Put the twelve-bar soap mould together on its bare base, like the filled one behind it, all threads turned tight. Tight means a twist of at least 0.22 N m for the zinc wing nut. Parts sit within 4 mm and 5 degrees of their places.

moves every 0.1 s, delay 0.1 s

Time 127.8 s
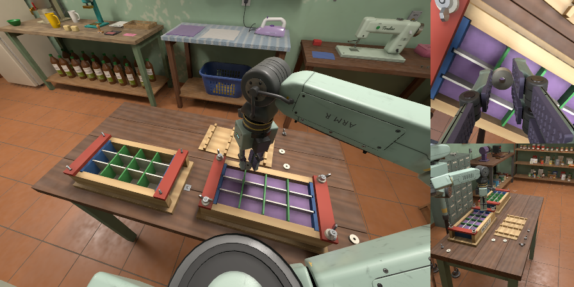C548 R522599322501600500596499527021e589544262

R443500485e485500550
R444500485e481503554
R445501486e475498553
R444502486e467500557
R444502485500500501500e461505559
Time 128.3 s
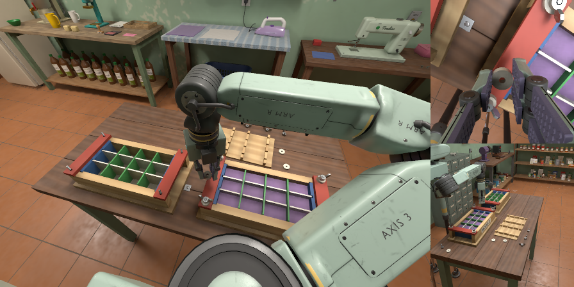C548 R493599314501600500596499527021e579543289

R445502485e456505555
R448504487e452504549
R459506489e459508539
R470507492e471506526
R485505497e486502511
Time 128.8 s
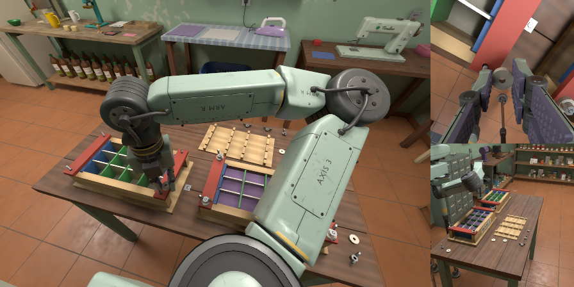C548 R466601306501600500596499527021e555544316

R495501499500500501500
R500500500
hold
hold
hold
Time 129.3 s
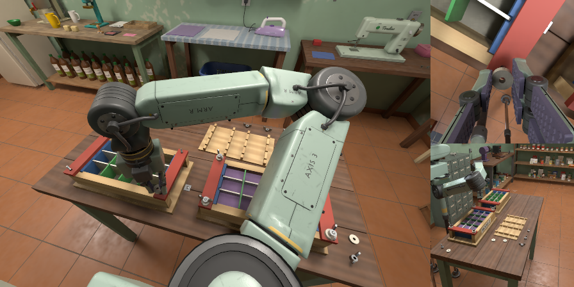C548 R462602306500600500596500527021e551545318

hold
R501500501
R501502501499500500500
R500504501
R500505501
R500505500
R500505500
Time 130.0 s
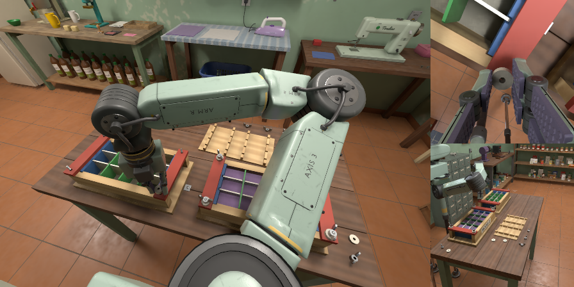C548 R462604306500600499596500527021e552546319

R500505500
R500506500
R500506500
R500505500
R500505500
